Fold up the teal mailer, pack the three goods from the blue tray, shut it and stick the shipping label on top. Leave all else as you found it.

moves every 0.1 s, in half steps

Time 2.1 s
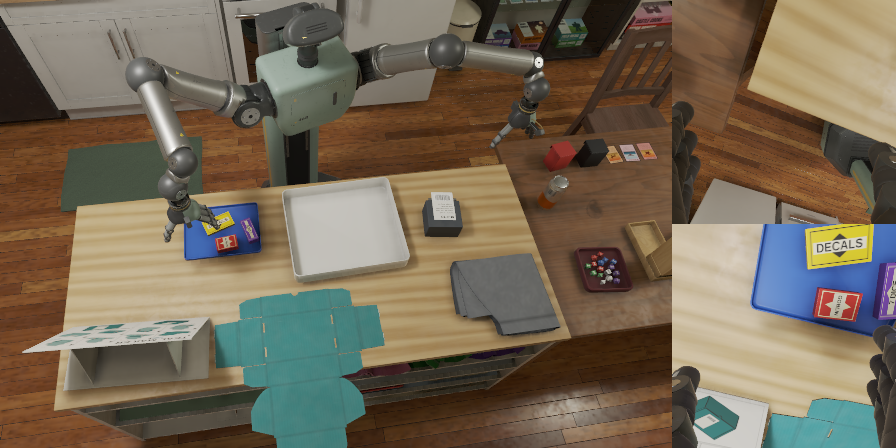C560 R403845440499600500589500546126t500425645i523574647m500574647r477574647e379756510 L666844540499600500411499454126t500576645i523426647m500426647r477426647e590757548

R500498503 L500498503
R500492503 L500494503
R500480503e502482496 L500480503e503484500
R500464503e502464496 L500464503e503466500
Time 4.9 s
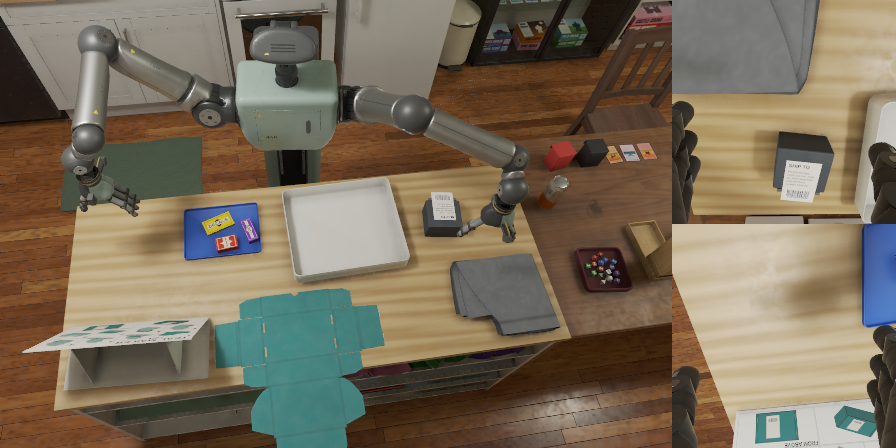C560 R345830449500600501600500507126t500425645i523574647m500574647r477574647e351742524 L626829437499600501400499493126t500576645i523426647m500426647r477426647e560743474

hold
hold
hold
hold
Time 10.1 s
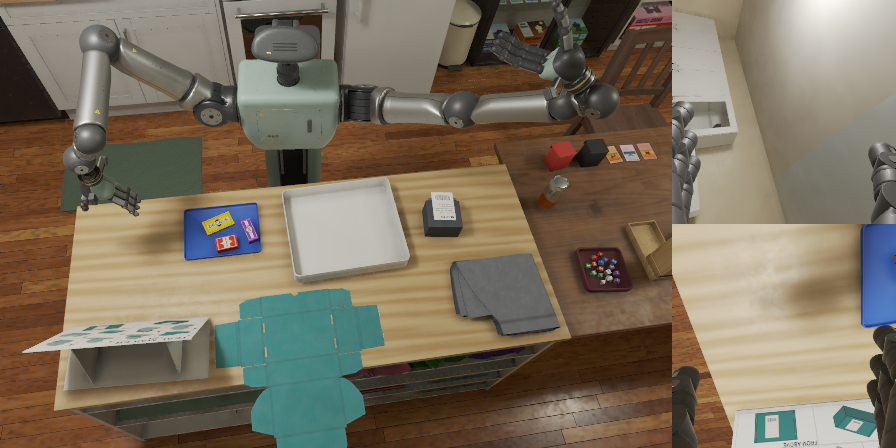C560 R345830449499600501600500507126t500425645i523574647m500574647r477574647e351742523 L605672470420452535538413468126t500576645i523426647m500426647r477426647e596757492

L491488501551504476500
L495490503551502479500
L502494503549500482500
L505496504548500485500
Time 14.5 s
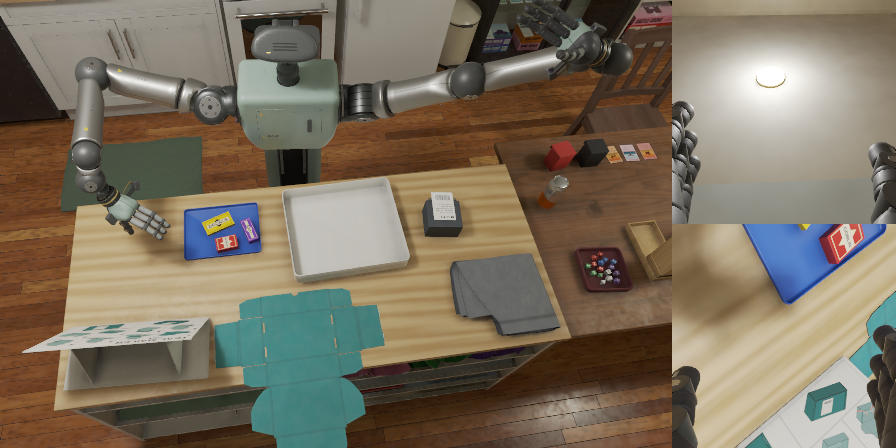C560 R368855441546587480584450477126t500425645i523574647m500574647r477574647e332779532 L615673469412456483523493403126t500576645i523426647m500426647r477426647e601751512

R597520461498504470500e483574466
R606514459499500471500e486570456
R608506462500498476500e493562449
R611498466501496477500e498552442
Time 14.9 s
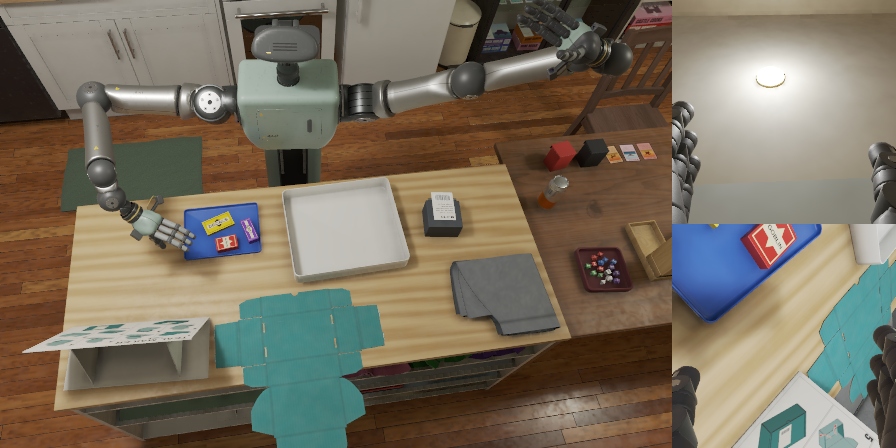C560 R392857432563576480572434476126t500425645i523574647m500574647r477574647e329794522 L615673469412456483523493403126t500576645i523426647m500426647r477426647e601750512

R608490470502496479500e503542442
R601484477502494482500e506534442
R597482485502492486500e508526443
R590480488502492489500e509516444
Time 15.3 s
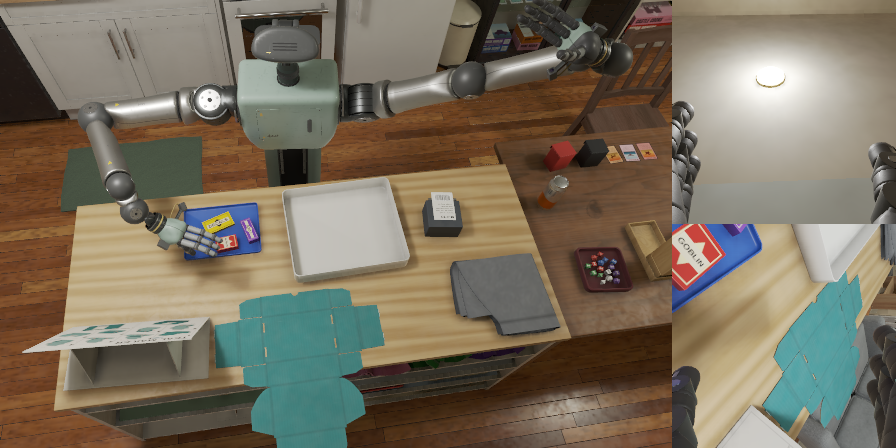C560 R415854427572568485564427478126t500425645i523574647m500574647r477574647e331802510 L615673469412456483523493403126t500576645i523426647m500426647r477426647e602751512

R582480491501492492500e513508446
R568482496501494494500e511504453
R556484499502494496500e511500460
R544486500502494496500e512498465
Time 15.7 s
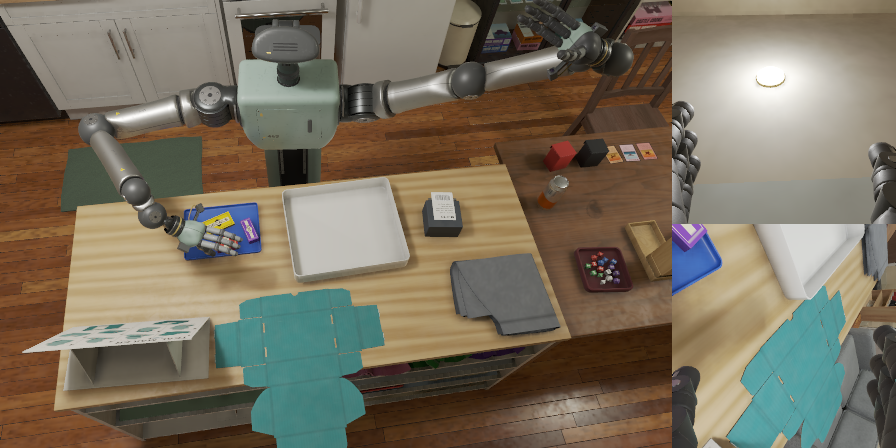C560 R430850426575565490562424480126t500425645i523574647m500574647r477574647e333803499 L615674469412456483523493403126t500576645i523426647m500426647r477426647e601750512

R534488500500496497500e510500473
R521494502500498497500e507500485
R511496505e501500492
R502496503e499498496
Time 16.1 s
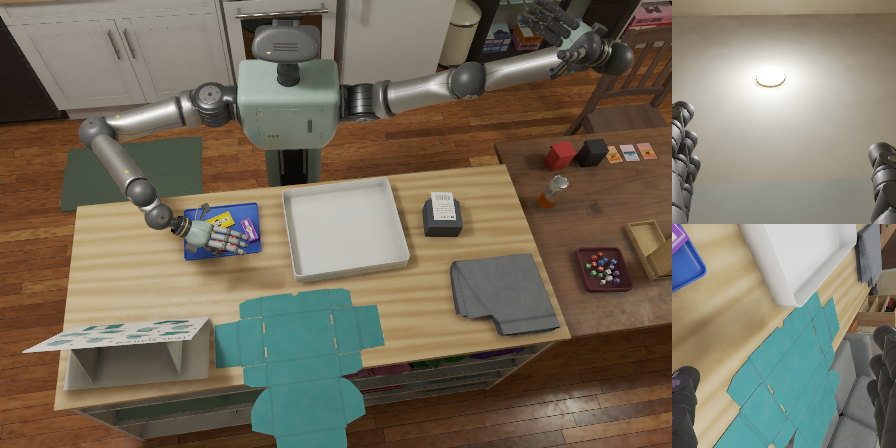C560 R434849426576564492562424481126t500425645i523574647m500574647r477574647e335802496 L615673469412456483523493403126t500576645i523426647m500426647r477426647e601750512

hold
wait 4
R497498502
hold
R498498504
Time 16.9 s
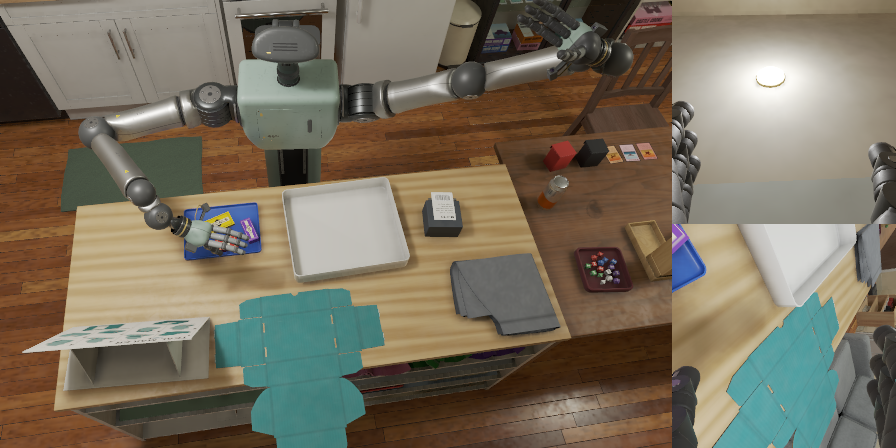C560 R434849426577564492562424481126t500425645i523574647m500574647r477574647e335802496 L615673469412456483523493403126t500576645i523426647m500426647r477426647e601750512

hold
hold
R503500500 L494502502
R526508491498498504500t500504500i500496500m500496500r500496500 L480524489507496495500
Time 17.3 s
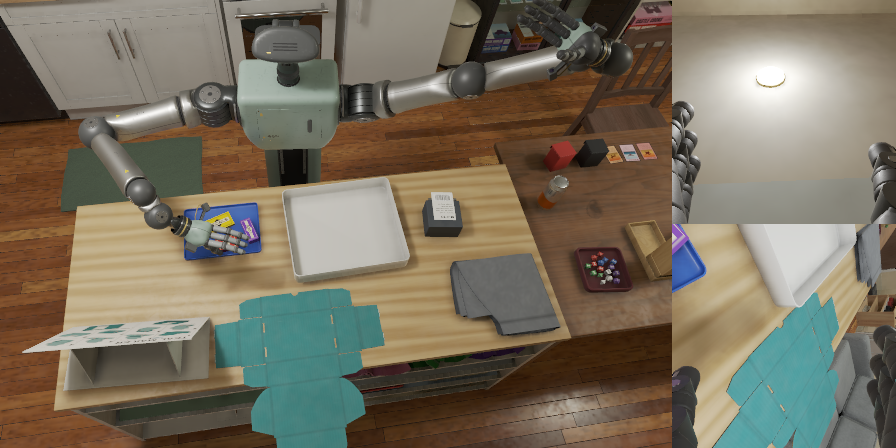C560 R434849426577564492562424481126t500425645i523574647m500574647r477574647e335802496 L615674469412456483523493403126t500576645i523426647m500426647r477426647e602751513

R550514484497498507500t500507500i500493500m500493500r500493500 L467548477513490491500e544548548
R567518480497498510500t500510500i500491500m500491500r500491500 L461566469519488489500e545556549
R577522474495498511500t500510500i500490500m500490500r500490500 L451578461524486485500
R582524471495498511500t500509500i500490500m500490500r500490500 L445584458524486483500
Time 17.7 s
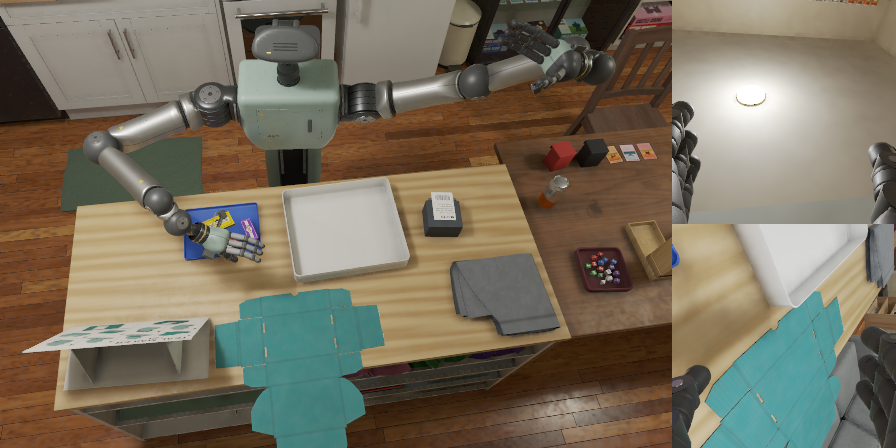C560 R448853421572569492567427484111t500435646i523563647m500563647r477563647e342804481 L606687462411466470530503405126t500576645i523426647m500426647r477426647e612763523

R584524473495498511500t500507499i500489499m500489499r500489499 L443586457524486483500
R584524473495498511500t500506499i500489499m500489499r500489499e567502418 L438584458524486483500
R584524473494498512500t500506500i500489500m500489500r500489500e574500421 L438584458524484483500
R567518477494498509500t500507499i500490500m500490500r500490500e565498439 L441584458526484484500e511536505
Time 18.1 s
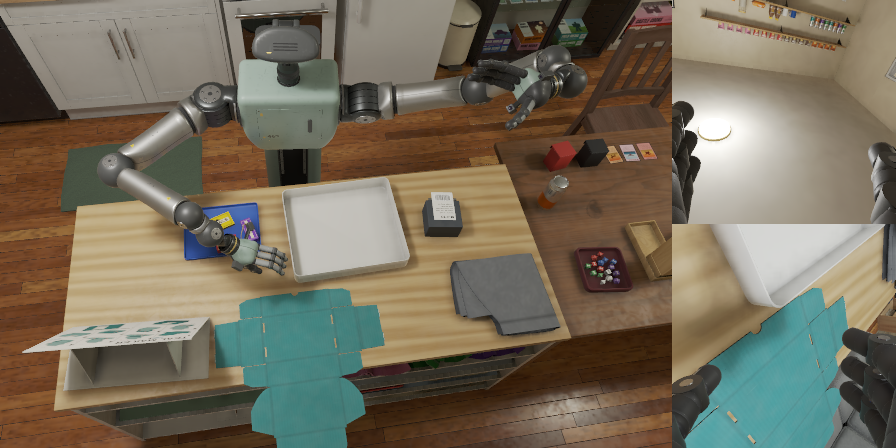C560 R467859415566574491573433488090t500442645i523550646m500550646r477550646e356805463 L594706451412484456542516410126t500576645i523426647m500426647r477426647e617775529

R535508490t500508499i500489500m500489500r500489500 L438584458526486484500e509532499
Rt500509500i500489500m500489500r500489500 L435582457524486483500e507526500
R495498503t500510500i500488500m500488500r500488500 L435580460524486483500
Rt500510500i500488500m500488500r500488500 L438580461524486483500
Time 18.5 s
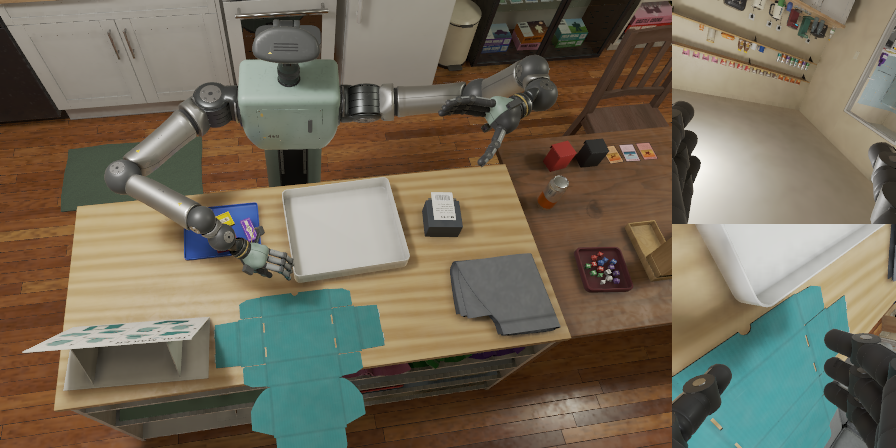C560 R471860413565575490575434489068t500451645i523537646m500537646r477537646e360805460 L581725441416503445554527420126t500576645i523426647m500426647r477426647e619782529

Rt500510500i500488500m500488500r500488500 L443582457523486484500
Rt500510500i500495500m500495500r500495500 L444582456524486485500
Rt500510500i500495500m500495500r500495500 L443582457524486485500
Rt500511500 L440582457524486483500
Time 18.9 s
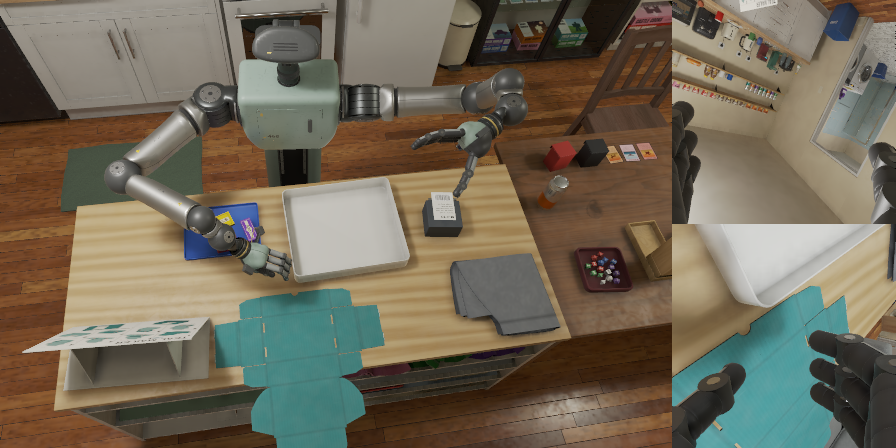C560 R471861413565575490575434489047t500462645i523527646m500527646r477527646e361805460 L569744431424523439565533432126t500576645i523426647m500426647r477426647e619784529

Ri500500501m500500501r500500501 L437582456524486483500
Rt500505499i500496499m500496499r500496499 L440580457524486485500
Rt500501500i500499500m500499500r500499500 L440580457524486485500e489472471
Rt500503500 L440580457523486484500e486464466
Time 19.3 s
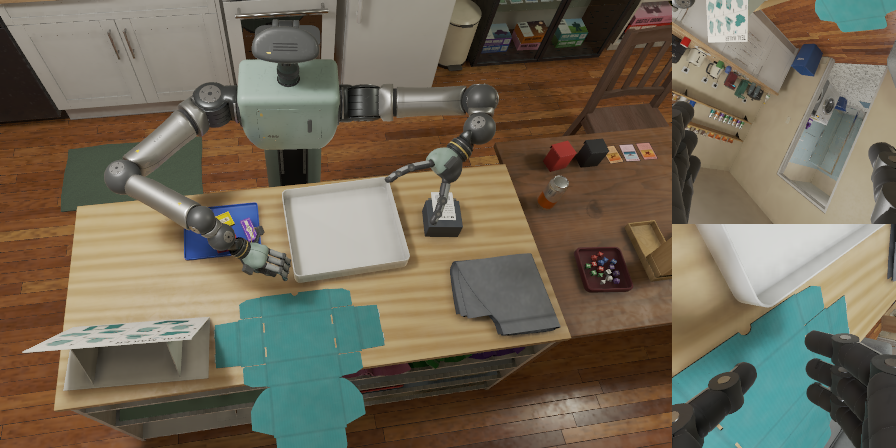C560 R471861413565575490575434489037t500470645i523524646m500524646r477524646e361805460 L557763420435543438576537446126t500576645i523426647m500426647r477426647e618780523

Rt500503500i500499500m500499500r500499500 L440580457523486484500e482462457
Rt500511498i500494499m500494499r500494499 L440582457524486485500e477460447
Rt500501500i500501500m500501500r500501500 L442582456524486485500
Rt500501500i500502500m500502500r500502500 L442582456523484484500
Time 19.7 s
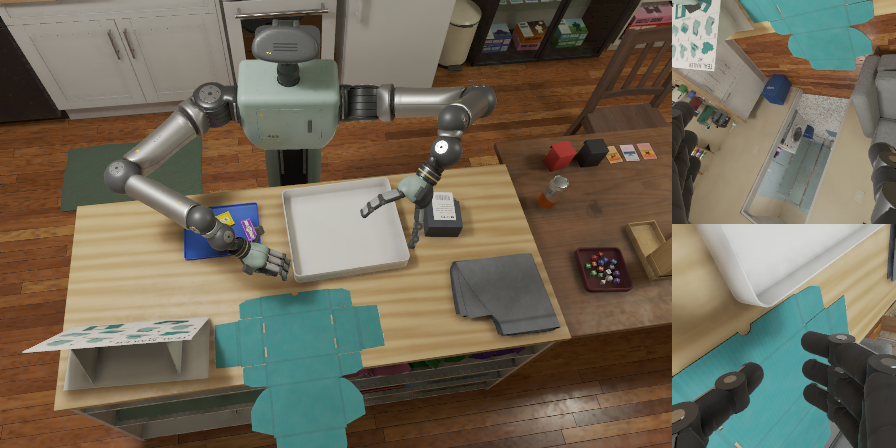C560 R471860413565575490574434489029t500476644i523522646m500522646r477522646e361805460 L544782410447561441585536461126t500576645i523426647m500426647r477426647e613772513

Rt500498501 L442584456524484483500
L442582456523486484500
L442582456524486485500e438460416
L442580456524486485500
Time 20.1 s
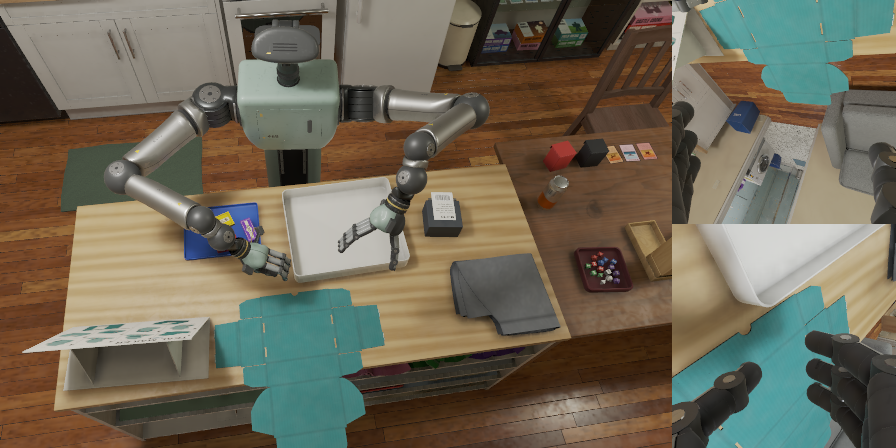C560 R471861413565575490575434489033t500474645i523525646m500525646r477525646e360805460 L532801400462577449592531477126t500576645i523426647m500426647r477426647e602763496

L442580456523486484500
L442582456523486484500
L443582454523486484500
L440582454521486485500e387496413
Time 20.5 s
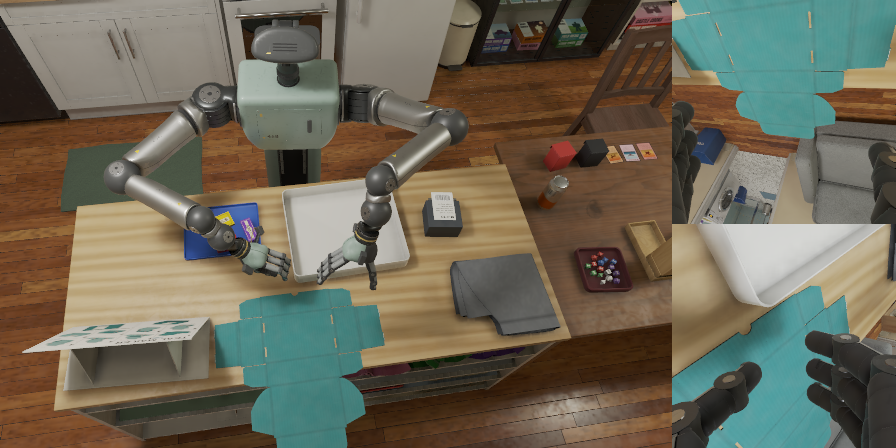C560 R471861413565575490574434489034t500474645i523525646m500525646r477525646e360805460 L520820389476589461597522492126t500576645i523426647m500426647r477426647e583759476

L442584456523484484500e374500420
L444580456523484484500e364514425
L445582453521486485500e350532427
L446578455521488485500e342548440
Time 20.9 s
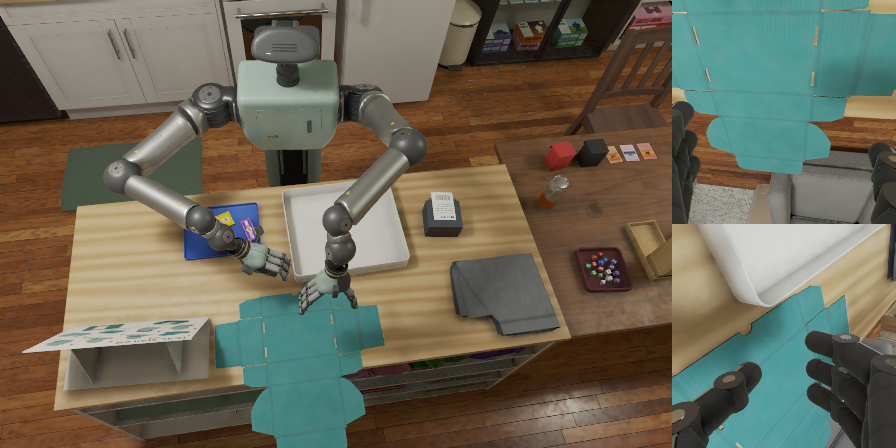C560 R471861413565575490574434489034t500474645i523525646m500525646r477525646e360805460 L507839379491597477599511507126t500576645i523426647m500426647r477426647e554762459

L452570460518488487500e338554455
L457562467516488488500e337564474
L468540476510492493500e370562487
L483512490
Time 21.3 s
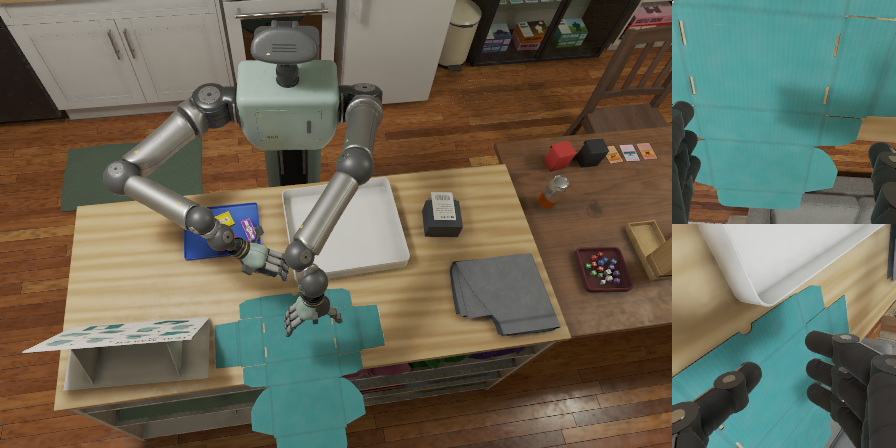C560 R471861413565575490574434489034t500474645i523525646m500525646r477525646e360805460 L498853371501599490599501516126t500576645i523426647m500426647r477426647e522774453

L500498500
L506496505500500500500
hold
hold
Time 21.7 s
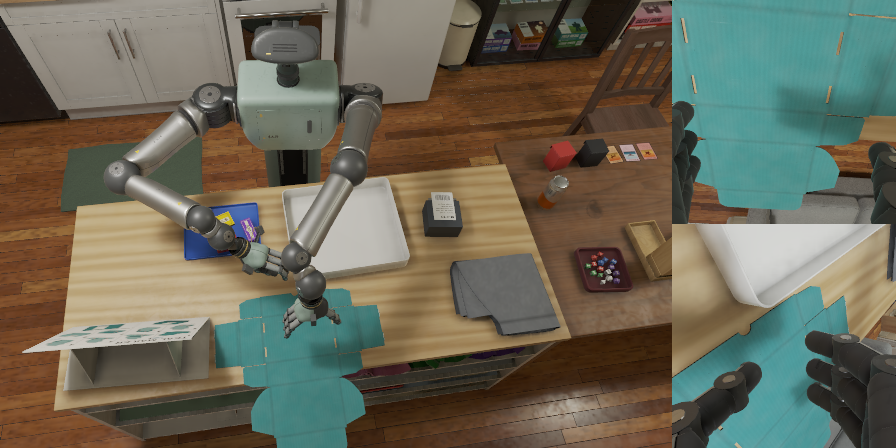C560 R471860413565575490574434489034t500474645i523525646m500525646r477525646e360805460 L498853371501599490599501516126t500576645i523426647m500426647r477426647e520775453

hold
hold
L505500504
R507498503 L508498504
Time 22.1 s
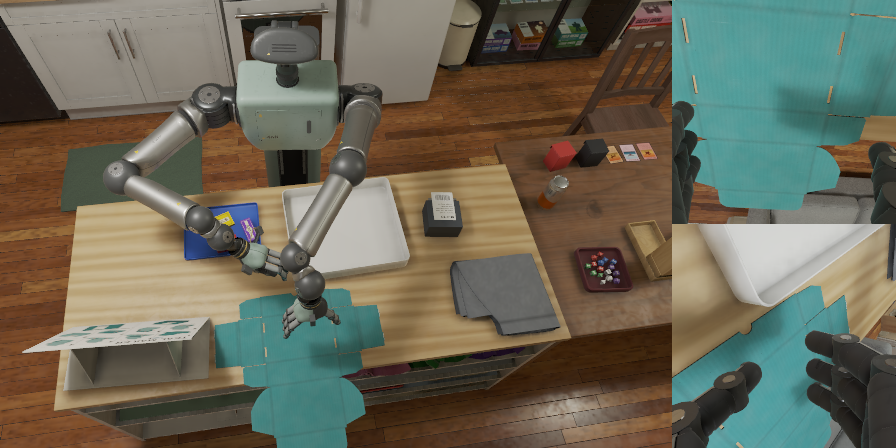C560 R471861413565575490574434489034t500474645i523525646m500525646r477525646e360805460 L497853371501599490599501516126t500576645i523426647m500426647r477426647e520775453

L507498507
L506498505
L503500505
hold
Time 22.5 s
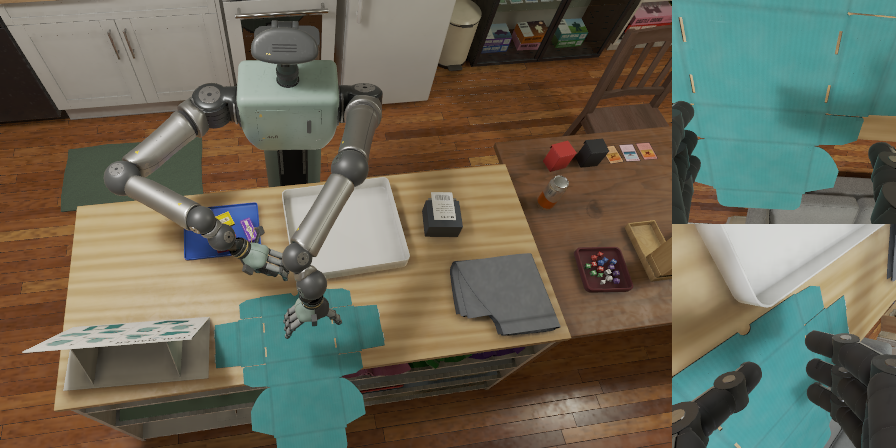C560 R471861413565575490574434489034t500474645i523525646m500525646r477525646e361805459 L498853371501599490599501516126t500576645i523426647m500426647r477426647e521774453

hold
R503528500 L505530504
R506568498 L509574506
R508590497 L509600506
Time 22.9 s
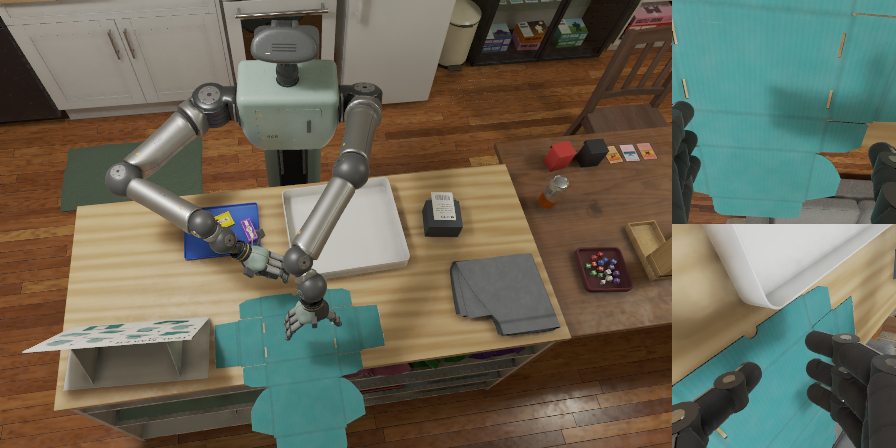C560 R472868413565575490574434489034t500474645i523525646m500525646r477525646e361809459 L499861371501599490599500516126t500576645i523426647m500426647r477426647e522778451

R507588495 L511602505e514570482
R503574498 L507596507e504578485
R501554502 L506584505
R501532504 L505570507
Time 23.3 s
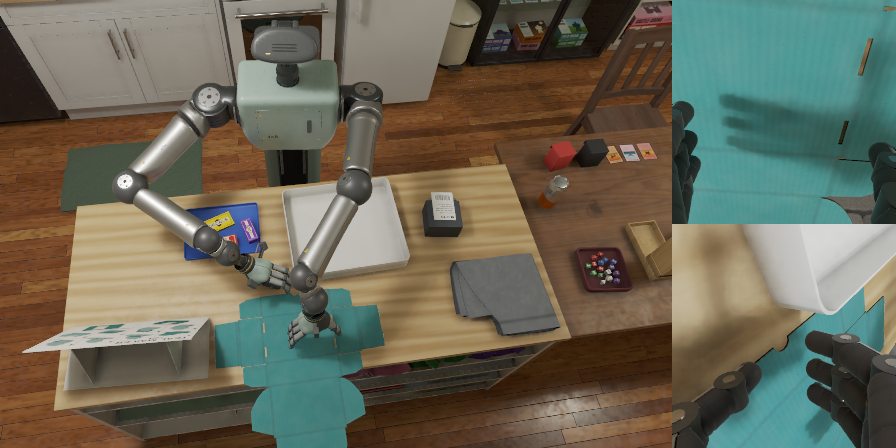C560 R472884412565575490575434489034t500474645i523525646m500525646r477525646e363816459 L500882371501599490599501516126t500576645i523426647m500426647r477426647e525792448

R501512504 L502556506
L502544503
L502536503
L502528506
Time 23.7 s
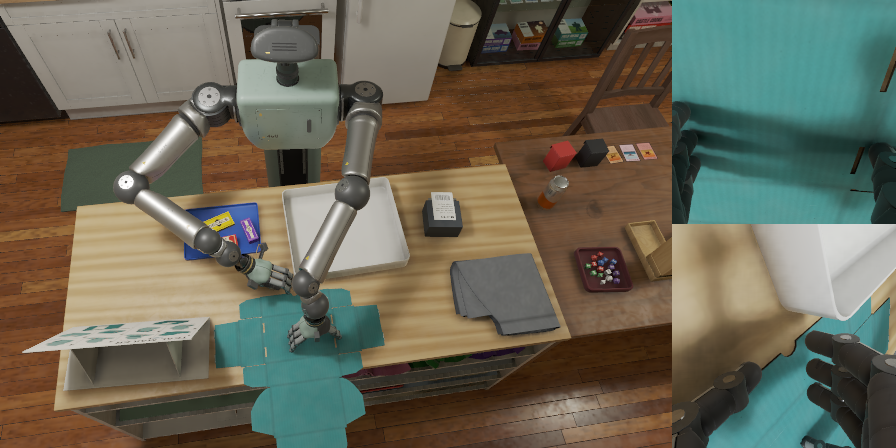C560 R472886413565575490574434489034t500474645i523525646m500525646r477525646e363817459 L500891371500599489599502516126t500576645i523424646m500426647r477426647e524798448

L502528506i500503501
hold
R503500498 Li500504502
hold
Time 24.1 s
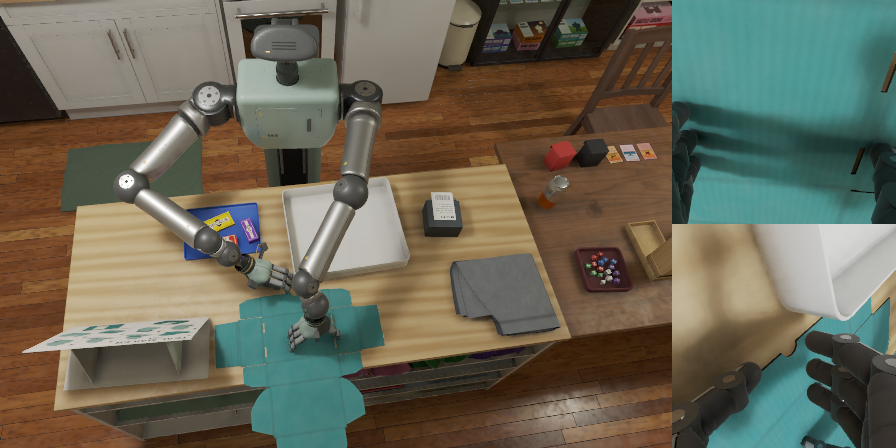C560 R472886413565575490574434489034t500474645i523525646m500525646r477525646e364817459 L500891371500599490599502516126t500577644i523424645m500426647r477426647e523799448

Lt500498501i500505503
hold
R501498494 Li500506503
hold
hold
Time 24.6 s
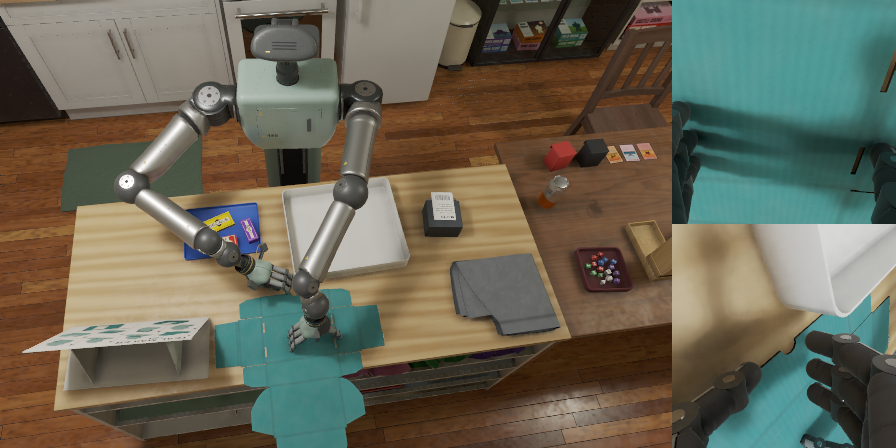C560 R472886412565575490574434489034t500474645i523525646m500525646r477525646e364817459 L500891371499599490599502516126t500576645i523424646m500426647r477426647e523799448

Li500507503
hold
R503502500
R502506499 Lt500497501i500508503
R502510499
R502512499 Li500509503
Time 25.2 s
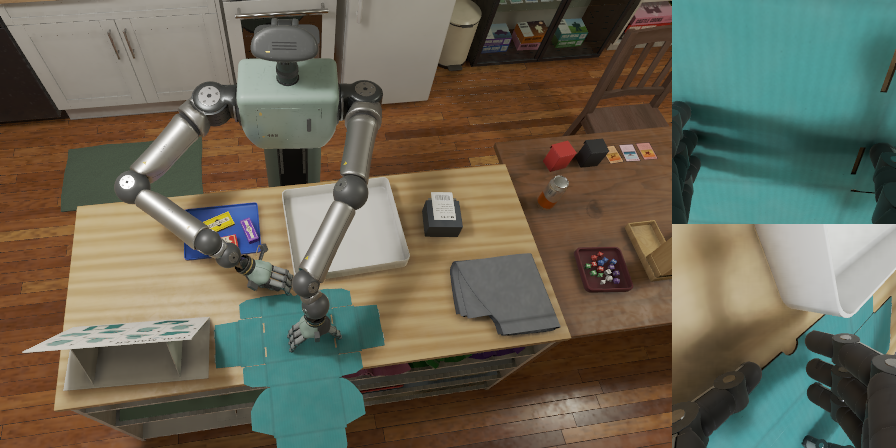C560 R472887412565575490574434489034t500474645i523525646m500525646r477525646e364818459 L500891371499599490599502516126t500577644i523424646m500426647r477426647e523799448

R503512500 Lt500497502
R502512499 Lt500496502
R502500499 L503500500500500500500i500510503
Li500510504
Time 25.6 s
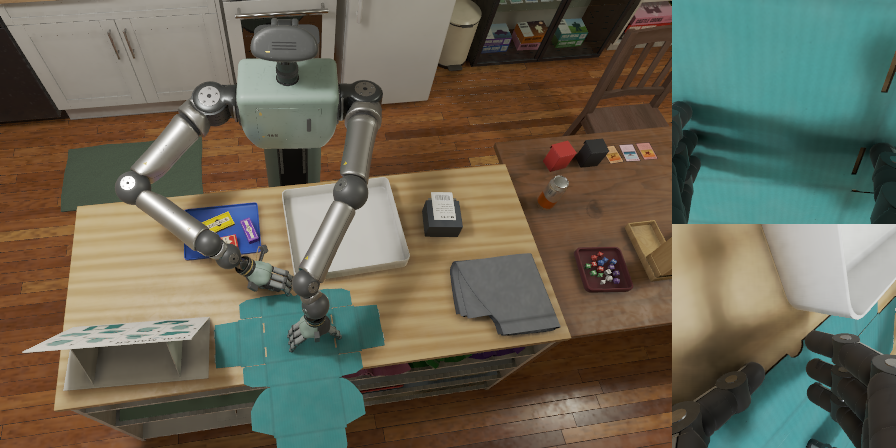C560 R472888412565575490574434489031t500476644i523525646m500525646r477525646e364818459 L500890371499600490599503515126t500576645i523427647m500426647r477426647e523799448

Lt500496502
Rt500497500
Rt500497500 Li500505502
Rt500498500 Li500504501
